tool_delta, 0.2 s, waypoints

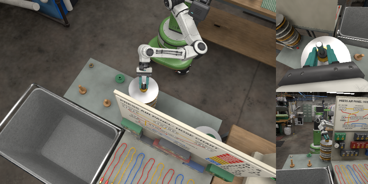R 20 1208 520, -3 61 -79, -100 0 4, 32. Base. Camera 1548, -1 93 37, 100 1 0

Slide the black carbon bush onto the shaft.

R500500501500500500513 B500500500
